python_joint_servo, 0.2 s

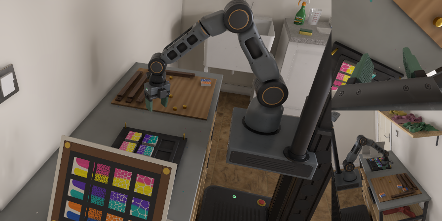R joints -7 26 107 1 47 49, 499 54 88, 0 1 -100, -68 -73 -1, 62. Torso joints 489. Base. Camera 221 1071 737, 19 -82 -54, -97 -25 4
arm.servo_j([-0.119, 0.456, 1.864, 0.011, 0.816, 0.860])
arm.gripper.move(0.062)
torso.move(0.489)
base.move(0.000, 0.000, 0.000)

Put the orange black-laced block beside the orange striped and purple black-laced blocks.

arm.servo_j([-0.008, 0.484, 1.819, -0.004, 0.839, 0.882])
